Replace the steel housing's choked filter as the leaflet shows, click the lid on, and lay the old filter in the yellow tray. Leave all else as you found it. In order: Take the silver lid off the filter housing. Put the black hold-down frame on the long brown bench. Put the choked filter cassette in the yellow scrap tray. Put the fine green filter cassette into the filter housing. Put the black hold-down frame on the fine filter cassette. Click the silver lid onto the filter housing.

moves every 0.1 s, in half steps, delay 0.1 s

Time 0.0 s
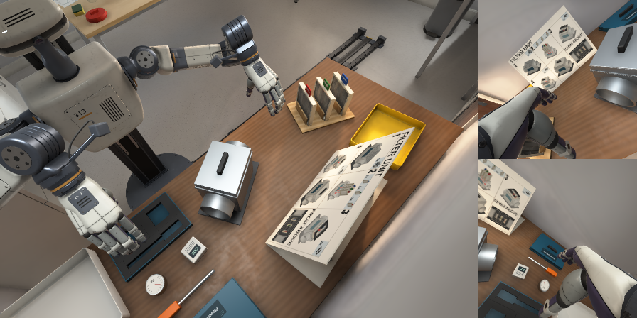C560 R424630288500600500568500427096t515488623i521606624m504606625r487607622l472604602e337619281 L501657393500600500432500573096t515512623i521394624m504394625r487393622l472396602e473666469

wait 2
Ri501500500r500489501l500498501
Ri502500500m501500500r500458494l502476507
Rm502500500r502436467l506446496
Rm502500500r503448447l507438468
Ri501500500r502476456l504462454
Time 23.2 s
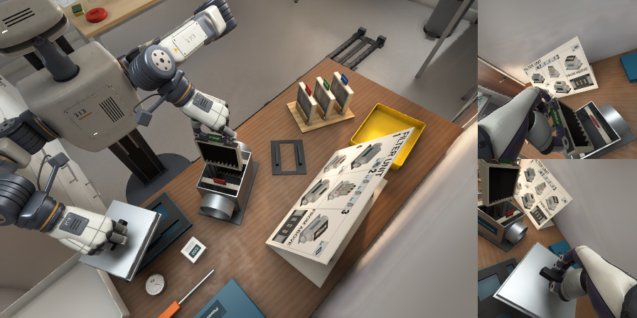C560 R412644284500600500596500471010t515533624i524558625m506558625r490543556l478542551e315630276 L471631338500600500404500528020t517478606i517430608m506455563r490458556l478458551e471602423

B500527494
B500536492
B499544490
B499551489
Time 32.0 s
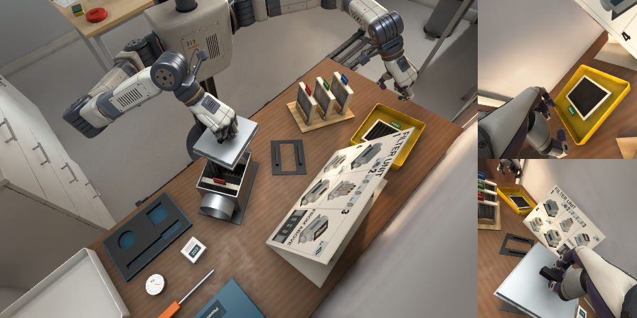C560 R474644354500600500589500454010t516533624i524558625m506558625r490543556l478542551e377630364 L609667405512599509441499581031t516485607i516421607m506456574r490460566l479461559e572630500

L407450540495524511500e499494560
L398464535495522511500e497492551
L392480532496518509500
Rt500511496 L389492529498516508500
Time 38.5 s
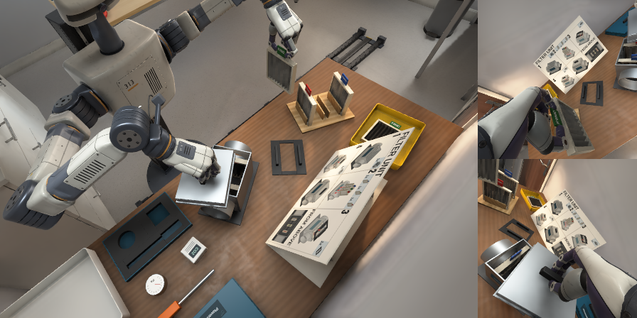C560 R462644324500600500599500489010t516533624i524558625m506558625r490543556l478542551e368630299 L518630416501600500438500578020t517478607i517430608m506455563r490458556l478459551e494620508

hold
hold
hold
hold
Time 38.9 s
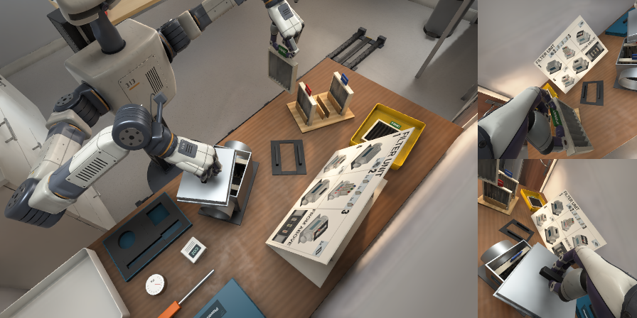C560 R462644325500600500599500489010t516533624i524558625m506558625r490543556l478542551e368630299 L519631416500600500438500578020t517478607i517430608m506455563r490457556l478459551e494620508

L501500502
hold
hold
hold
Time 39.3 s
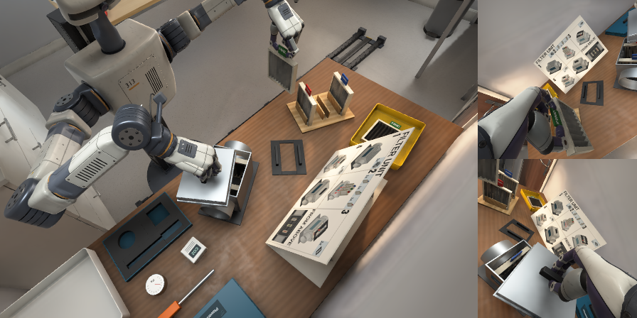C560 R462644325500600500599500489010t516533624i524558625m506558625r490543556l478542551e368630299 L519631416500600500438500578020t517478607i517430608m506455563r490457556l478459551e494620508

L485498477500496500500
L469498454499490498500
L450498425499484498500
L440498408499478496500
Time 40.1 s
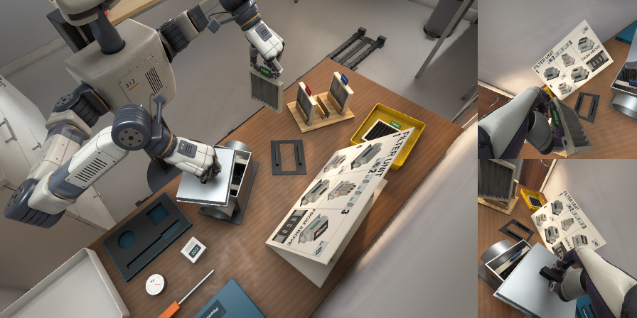C560 R462644324500600500599500489010t516533624i524558625m506558625r490543556l478542551e368630299 L503630392503600499424503565020t516478607i517430608m506455563r490457556l478459551e497610489

L432496395497478497500e480450381
L432496397497476497500e473454377
L432498397497476497500e463458374
L432498397497476495500e453462374
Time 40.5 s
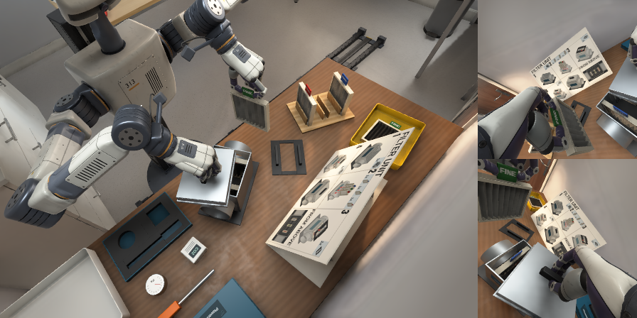C560 R462644324500600500599500489010t516533624i524558625m506558625r490543556l478542551e368630299 L490630372505600499415505552020t516478607i517430608m506455563r490457556l478459551e493600467

L432498397499478496500e444470374
L434498398499478498500e436476375
L435498400499478498500e428484382
L440500408497480497500e425492391
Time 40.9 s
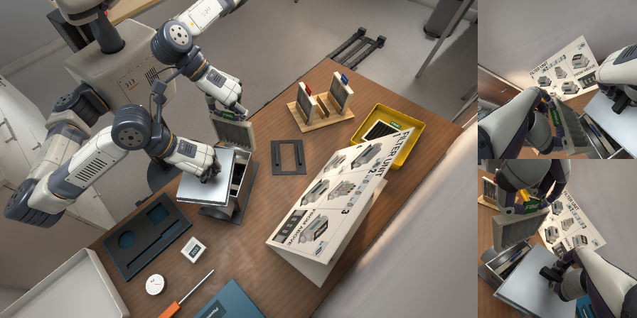C560 R462644324500600500599500489010t516533624i524558625m506558625r490543556l478542551e368630299 L478629352507600499408507539020t516478607i517430608m506455563r490457556l478459551e483594442

L453506428497484497500
L469514453499490498500
L485522477499494498500
L494526492
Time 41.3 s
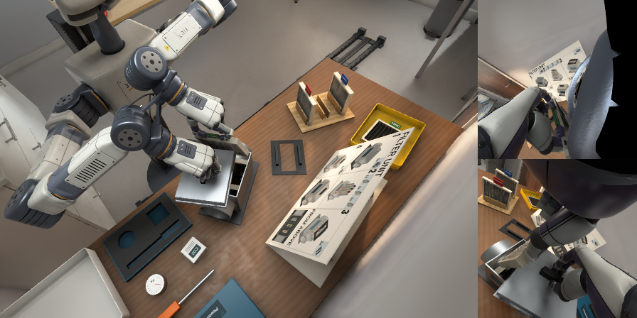C560 R462644324500600500599500489010t516533624i524558625m506558625r490543556l478542551e368630299 L469631339509600499405509530020t516478607i517429608m506455563r490457556l478459551e472593426

L499518498
Rt499510497i498494498
hold
hold
L499500502
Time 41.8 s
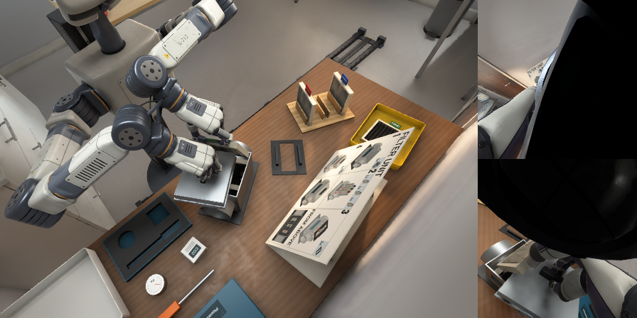C560 R462644324500600500599500489010t516533624i524559625m506558625r490543556l478542551e368630299 L469634338510600498405510529020t516478607i517429608m506455563r490457556l478459551e471595424

hold
hold
hold
R495498488
R492498475
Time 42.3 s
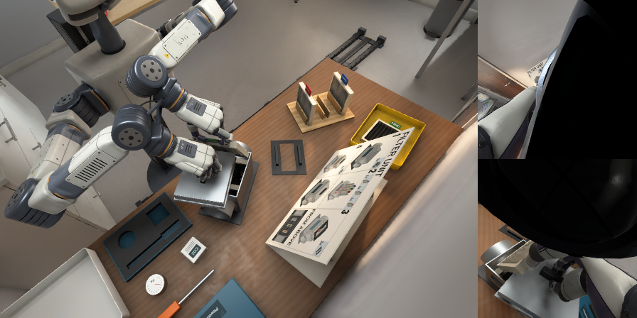C560 R462644324500600500599500489010t515533624i523559625m506558625r490543556l478542551e368630299 L469634339510600498405510529020t516478607i517429608m506455563r490457556l478459551e472595424

R490498466
R490498466
R488498468
R484498467
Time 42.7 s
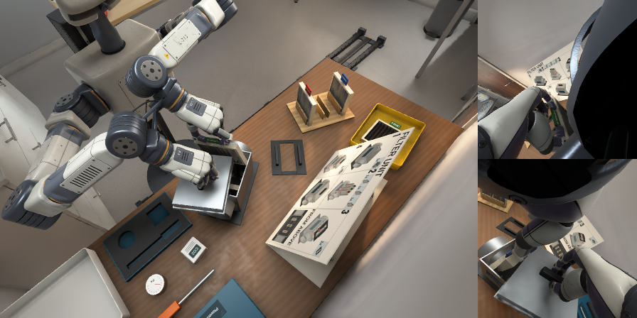C560 R461644319500600500599500489010t515533624i523558625m506558625r490543556l478542551e366631298 L469634339510600498405510529020t516478607i517429608m506455563r490457556l478459551e472595424

R476498465500502500500
R463498461500504500500
R438498453500506500500
R415498445500508500500
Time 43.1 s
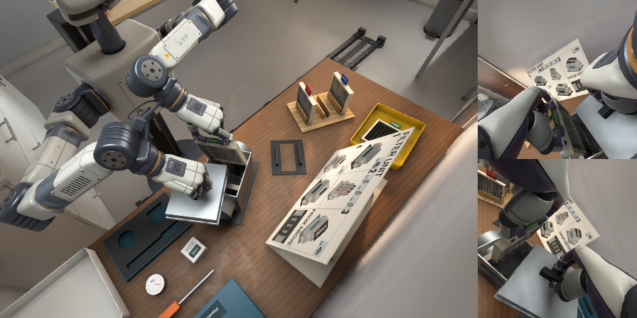C560 R457644313500600500599500488010t515533624i523558625m506558625r490543556l478542551e361632298 L469634339510600498405510529020t516478607i517429608m506455563r490457556l478459551e472595424

R400498439500512500500
R397498436500512500500
R399498436500512500500
R399498436499510502500
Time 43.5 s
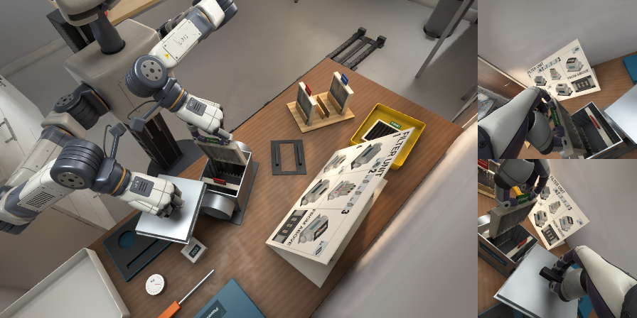C560 R439644301500600500598500481010t515533624i523558625m506558625r490543556l478542551e344635297 L469634339510600498405510529020t516478607i517429608m506455563r490457556l478459551e472595424

R397498436499512502500
R402498439500510500500
R429498456500508500500
R457498474
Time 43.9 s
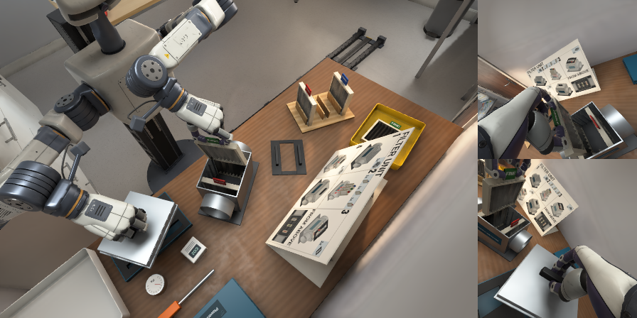C560 R420644289500600500597500474010t515533624i523558625m506558625r490543556l478542551e327638301 L469634339510600498405510529020t516478607i517429608m506455563r490457556l478459551e472595424

R482498489499502502500
R486498492e503520497
R482500491502504501500e512544495 Le500502500
R482502491e512544495 Le502502501
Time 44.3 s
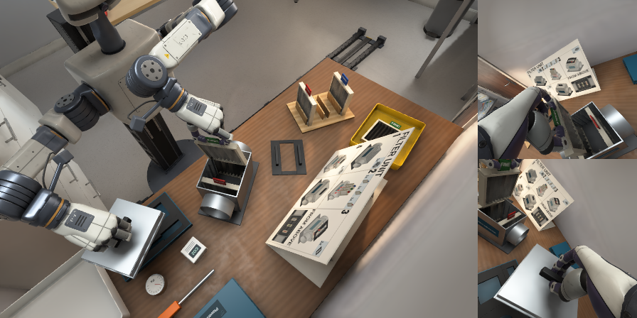C560 R414644285500600500596500472010t515533624i523558625m506558625r490543556l478542551e323640302 L469634339510600498405510529020t516478607i517429608m506455563r490457556l478459551e472595424

R487502493e504522499
Rt501511497e500506500
hold
hold
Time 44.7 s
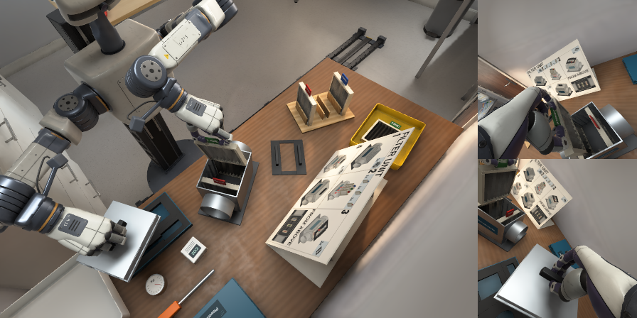C560 R411644284500600501596500471010t515533624i523558625m506558625r490543556l478542551e324645302 L469634338510600498405510529020t516478607i517429608m506455563r490457556l478459551e472595424

R502498501
hold
hold
hold
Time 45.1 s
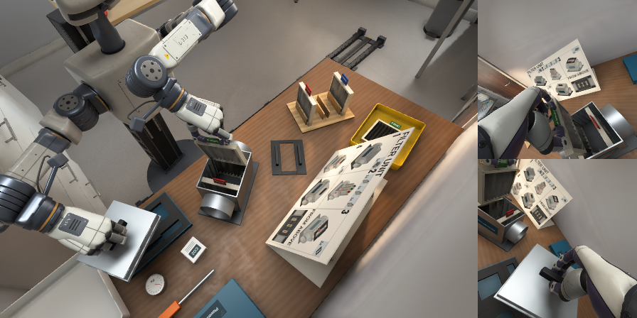C560 R412644284500600501596500471010t515533624i523558625m506558625r490543556l478542551e324645301 L469634339510600498405510529020t516478607i517429608m506455563r490457556l478459551e472595424

hold
L498500499495500503500
L498500499491502504500
L499500502484504506500
L501498504480504507500
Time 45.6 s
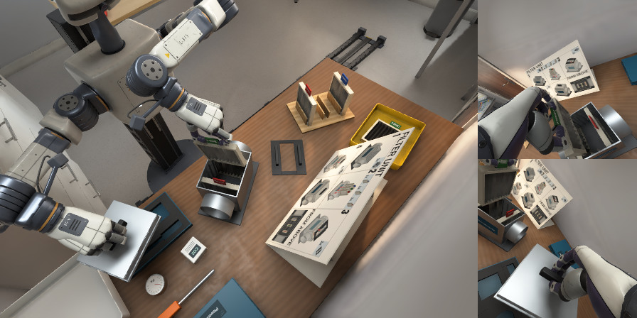C560 R412644284500600501596500471010t515533624i523558625m506558625r490543556l478542551e324645301 L469634338508600496405509529020t516478607i517429608m506455563r490457556l478459551e473595425

L499500504480502507500e523502529
L499500502484502506500
hold
hold
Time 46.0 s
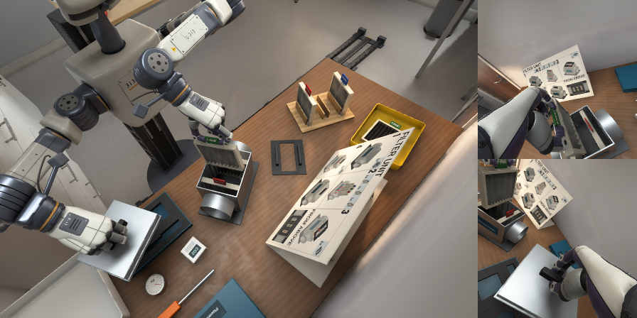C560 R412644284500600501596500471010t515533624i523558625m506558625r490543556l478542551e324645301 L469634338504599483405509530020t516478607i517429608m506455563r490457556l478459551e477596430

hold
hold
hold
L500510500500498500500
L498520499500496500500
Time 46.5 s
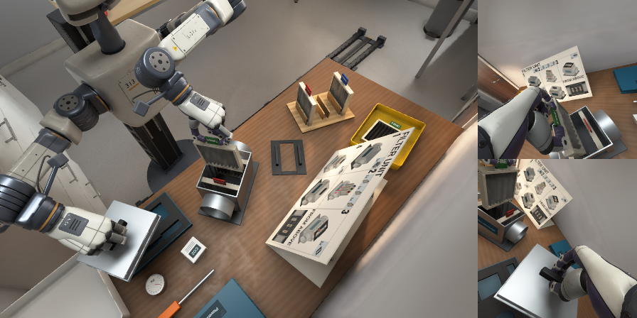C560 R412644284500600501596500471010t515533624i523558625m506558625r490543556l478542551e324645301 L469634338503598482405509530020t516478607i517429608m506455563r490457556l478459551e478596430

L501524498501496502500
L501518498502498507500t498496499
L507512498502500509500
L511508499501500511500
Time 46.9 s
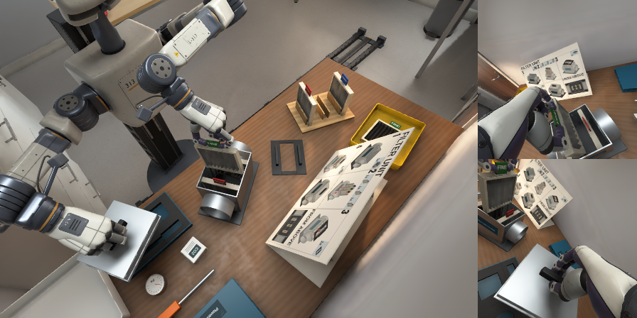C560 R412644284500600501596500471010t515533624i523558625m506558625r490543556l478542551e324645301 L469638338502599483404507528020t516478607i517430608m506455563r490457556l478459551e478598429

L513506499502500509500
Rt502511497i500495499m499495498 L509506498502500507500
L505506497
hold
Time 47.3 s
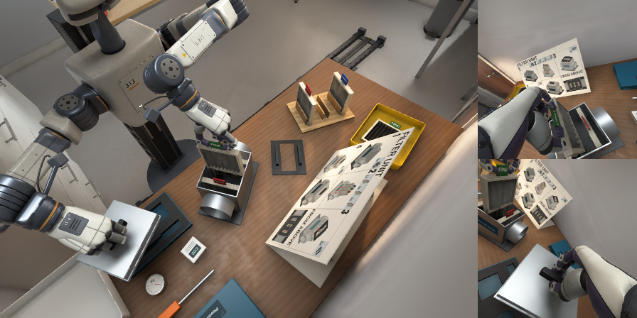C560 R412644284500600501596500471010t515533624i523558625m506558625r490543556l478542551e324645301 L470639338497599484404501528021t515478607i517430607m506455563r490457556l478459551e480600429

hold
Lt501495498
hold
hold
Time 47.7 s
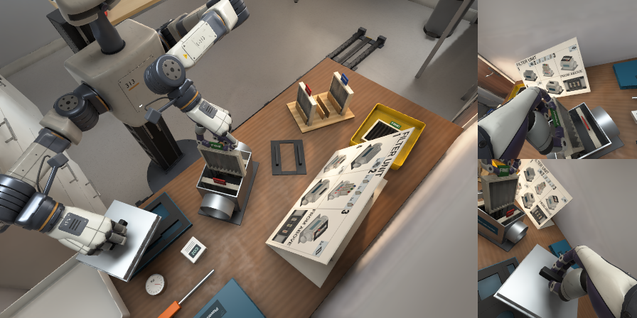C560 R411644284500600501596500471010t516533624i524558626m505558625r490543556l478542551e324645301 L470639337496599484404501528021t515478607i517430607m506455563r490457556l478459551e480600429

L502506501501498504500
L502508501502496507500
L504514501502496507500
L502518499
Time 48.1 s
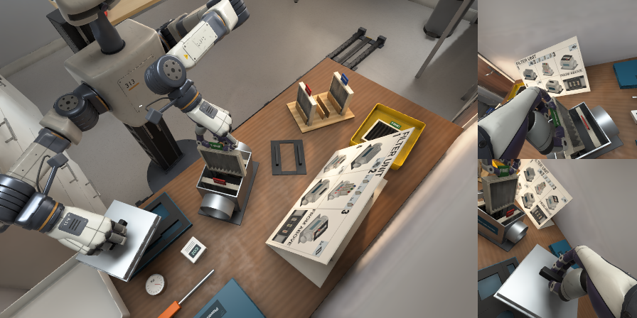C560 R411644284500600501596500471010t516533624i524558626m505558625r490543556l478542551e324645301 L470640337495599485404500528021t516479607i517430607m506455563r490457556l478459551e480600429

L502520499
L502520499
hold
L504516501501500502500
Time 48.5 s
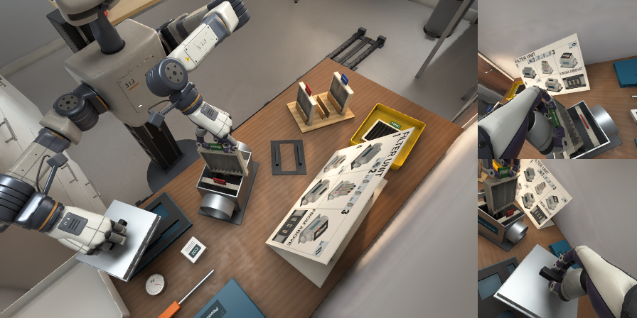C560 R411644284500600501596500471010t516533624i524558626m505558625r490543556l478542551e324645301 L470642337494599485404498527021t516479607i517430606m506455563r490457556l478459551e480601428

L506514500
Li500506500
hold
L506510500
L506504500
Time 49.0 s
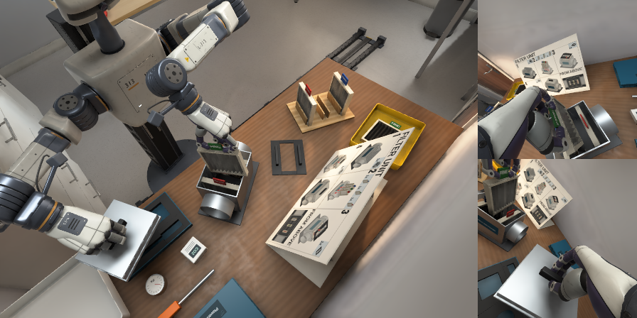C560 R411644284500600501596500471010t516533624i524558626m505558625r490543556l478542551e324645301 L470642337494599485404499527022t516479607i517430606m506455563r490457556l478459551e481602428

L506498500
Rt500510497i499494498 L504492499
L502490501
hold
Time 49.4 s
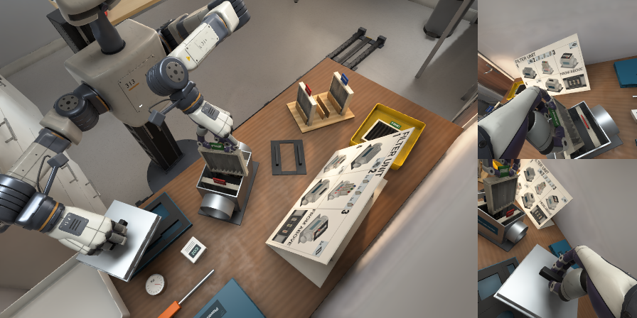C560 R412644284500600501596500471010t516533624i524558626m505558625r490543556l478542551e324645301 L471641337493599486404497527021t516479607i517429608m506455563r490457556l478459551e480601428

hold
L500498500
hold
hold
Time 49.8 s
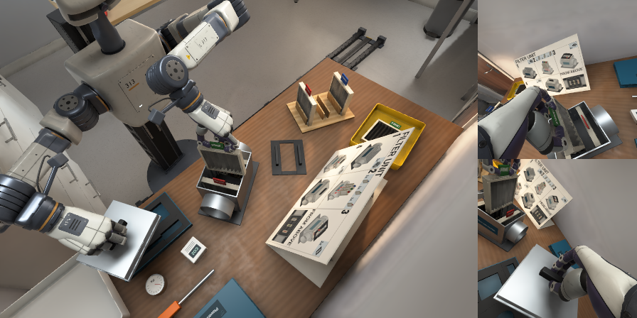C560 R412644284500600501596500471010t515533624i524558626m505558625r490543556l478542551e324645301 L471640337493599486404497527021t516478606i517429608m506455563r490457556l478459551e480601428

hold
L498500499501504504500e499496502
L499502498504508507500
L499506498504508507500
L499512498
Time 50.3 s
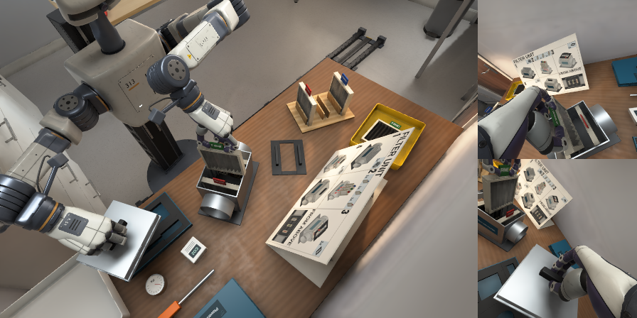C560 R412644284500600501596500471010t515533624i524558626m505558625r490543556l478542551e324645301 L470640337491599487404495529021t516478606i517429608m506455563r490457556l478459551e480601429

L500516500501502502500
L502520501
hold
R502500499
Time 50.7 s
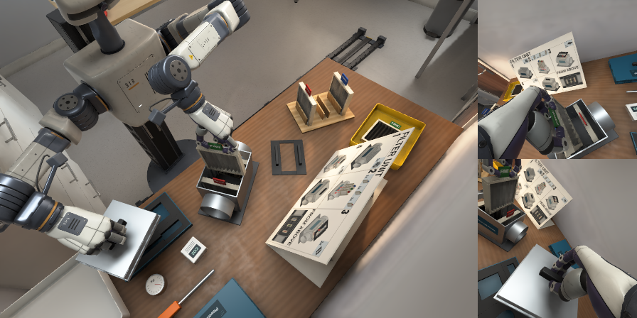C560 R411644284500600501596500471010t515533624i524558626m505558625r490543556l478542551e324645301 L470641337489599488405493531021t516479607i517430607m506455563r490457556l478459551e481602428

L505516497
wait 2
L504510499
L504502499
L505496497
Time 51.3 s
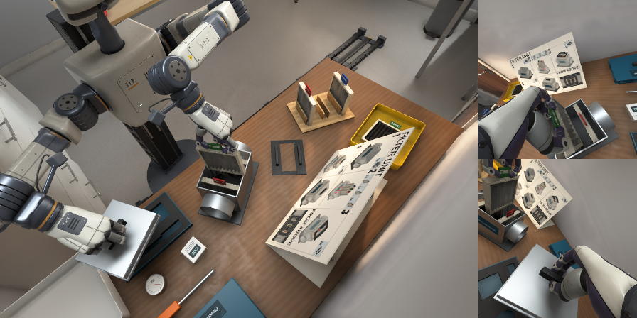C560 R411644284500600501596500471010t515533624i524558626m505558625r490543556l478542551e324645301 L470641337490599488405494531022t516479607i517430607m506455563r490457556l478459551e481602428

L504492499
L502492501
hold
hold
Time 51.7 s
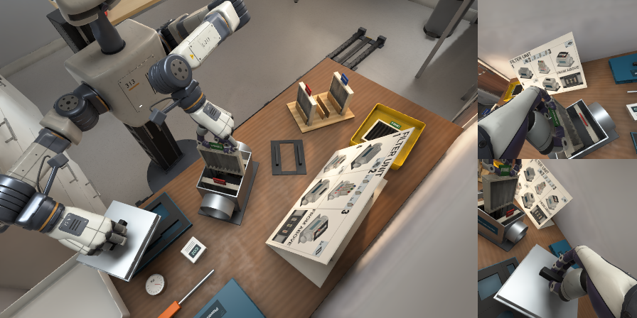C560 R412644284500600501596500471010t515533624i524558626m505558625r490543556l478542551e324645301 L470640337488599489405492531021t516478607i517429608m506455563r490457556l478459551e480601428

hold
hold
Rt501510497i498494497 L500506500499502502500
L500512500499504504500
L500518500
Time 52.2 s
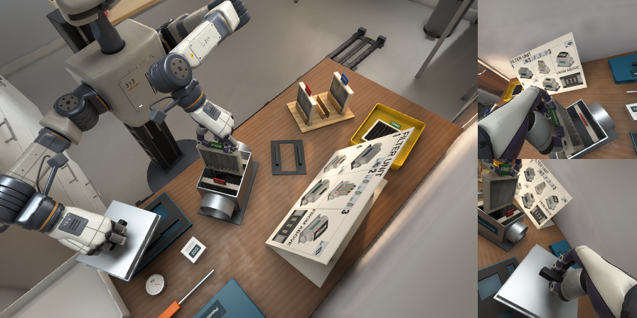C560 R411644284500600501596500471010t515533624i524558626m505558625r490543556l478542551e324645301 L470640337488599488405492531021t516478606i517429608m506455563r490457556l478459551e481602428

L500520500
L502520501
L502518499
hold
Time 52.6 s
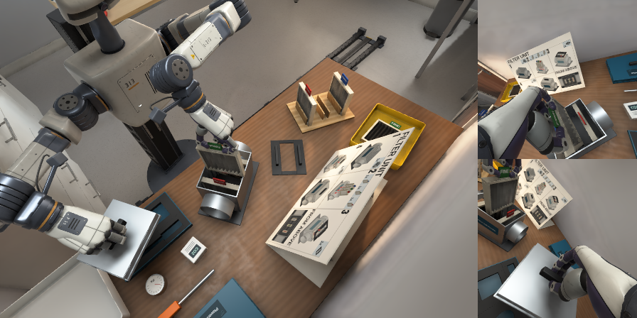C560 R411644284500600501596500471010t515533624i523558625m505558625r490543556l478542551e324645301 L470641337487598487406492533022t516479607i517430607m506455563r490457556l478459551e482602429

hold
L504508499
L504502499
L504496499
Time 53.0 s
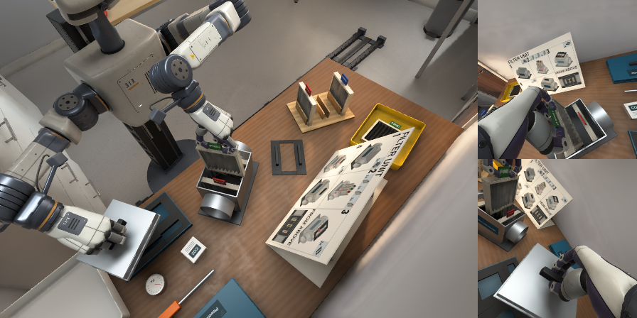C560 R411644284500600501596500471010t515533624i523558625m505558625r490543556l478542551e324645301 L470641337488598487406492533022t516479607i517430607m506455563r490457556l478459551e482602429

L504492499
L502492501
hold
hold
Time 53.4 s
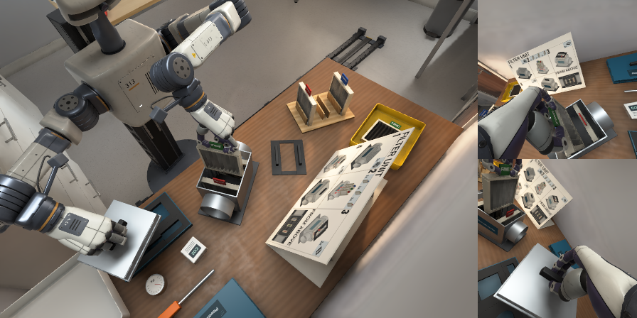C560 R412644284500600501596500471010t515533624i523558625m505558625r490543556l478542551e324645301 L470639337487598488406491532021t516478606i517429608m506455563r490457556l478459551e481602429

hold
Lt500496498i501506498
Lt500498499i501504499m500500501r500500501
Lt500499499m500500502r500501502l500500501
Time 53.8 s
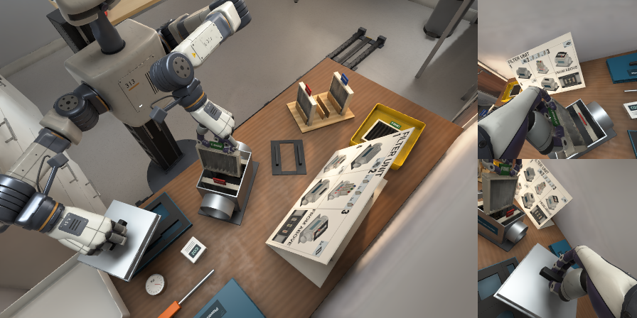C560 R412644284500600501596500471010t515533624i523558625m505558625r490543556l478542551e324645301 L470639337486598488406491532020t516478606i517429608m506455563r490457556l478459551e481602429

Lm500501503r500501503l501501502
Lm500501503l501501502
L500500500502500499500r500500502l501501502
L498502499504504493500
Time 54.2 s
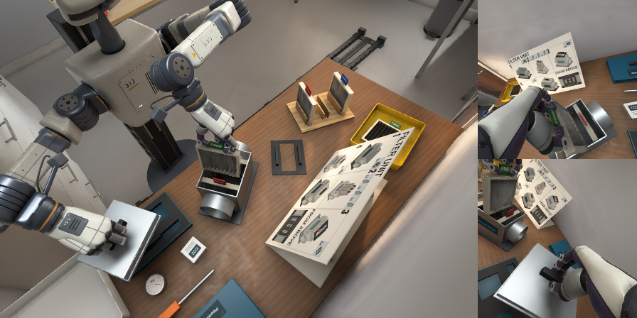C560 R411644284500600501596500471010t515533624i523558625m505558625r490543556l478542551e324645301 L470639337486598488406491532020t516478606i517429609m506456566r490458559l479460553e481602429

L498504499503504488500
L498508499503504490500
L498512499502502494500
L498516499
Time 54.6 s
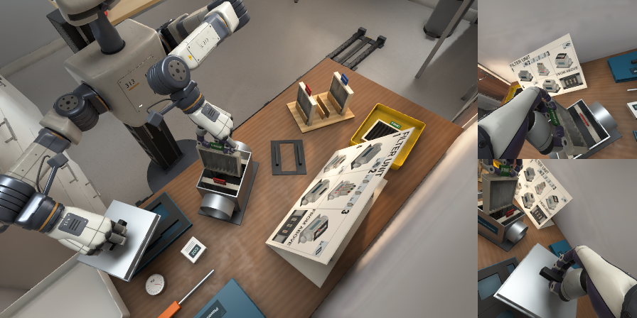C560 R411644284500600501596500471010t515533624i523558625m505558625r490543556l478542551e324645301 L470640337492599491406495534020t516478606i517429609m506456567r490458560l479460554e480602428

L500516500
Li500505498m500500501
Lt500498501m500499500
Li501507498m500500499r500500499l500499499
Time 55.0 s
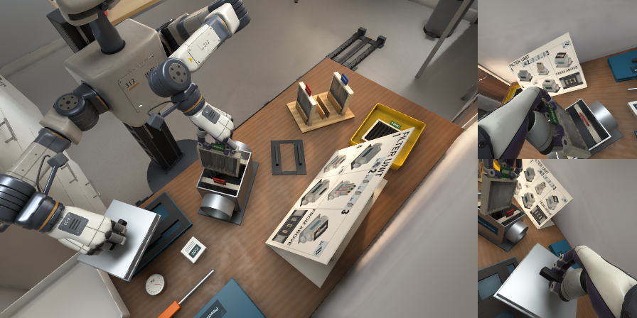C560 R411644284500600501596500471010t515533624i523558625m505558625r490543556l478542551e324645301 L470642337492599491406496535020t516477605i517429609m506456567r490458560l479460554e481602428

Lt500497500i501507497m500499498r500499498l500499498
Li501508497m500500497r500499497
L498502499l500499498
L498494499m500500498e495490503
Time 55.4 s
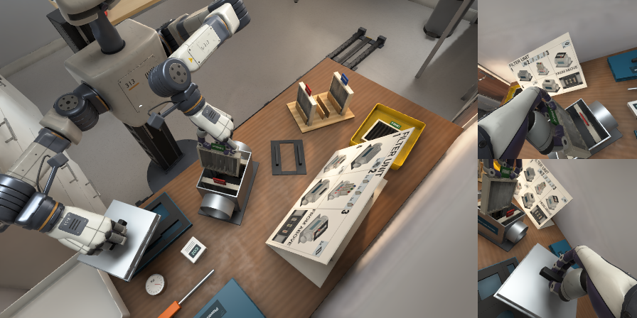C560 R411644284500600501596500471010t515533624i523558625m505558625r490543556l478542551e324645301 L470642337492599491406495535020t516477605i517429609m506455565r490457557l478459552e481602428

L498488499t500497500
L500484500i501507497r500499499
L499488502t500498500i501506498
L499492502r500500501
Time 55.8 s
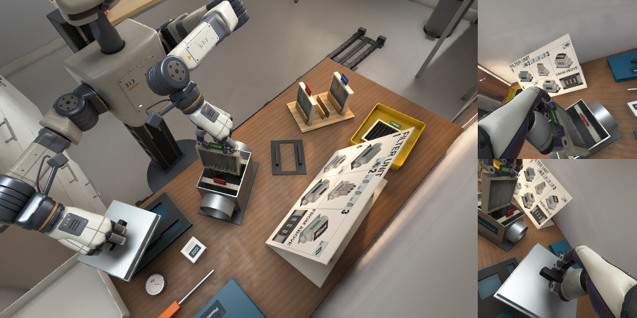C560 R411644284500600501596500471010t515533624i523558625m505558625r490543556l478542551e324645301 L470640337492599491406496535020t517478607i517429608m506455563r490457556l478458551e480601428

Lm500500501
Rt500511497i499495499m501495498 Ll501501501
L500500500
hold
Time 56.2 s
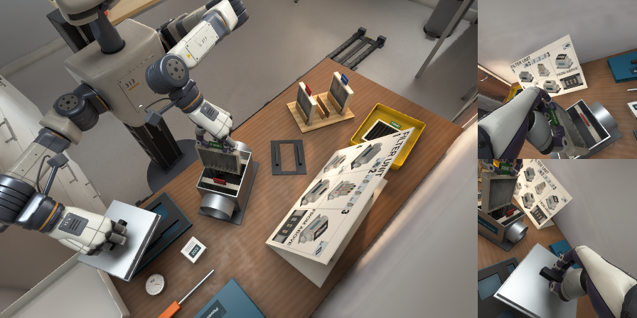C560 R411644284500600501596500471010t515533624i523558625m506558625r490543556l478542551e324645301 L470639337492599491406496535020t517478607i517430608m506455564r490457557l478459552e479600428

hold
L500502500499504496500
L498506501496508491500
L498510501496508491500
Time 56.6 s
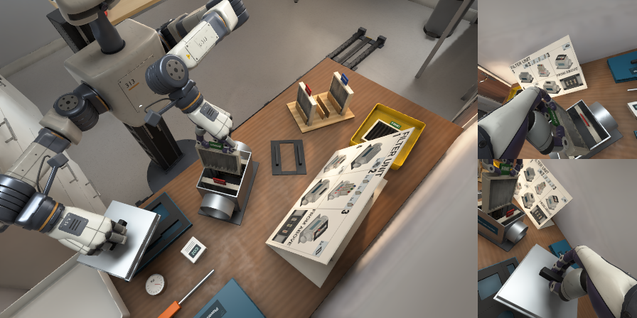C560 R411644284500600501596500471010t515533624i523558626m507558626r490543556l478542551e324645302 L470640337494599491407497536020t517478607i517430608m506455564r490457558l479459552e479600428

L499514502498504493500
L500516500
L500520500
L498520499t499497500i501507497r500500499
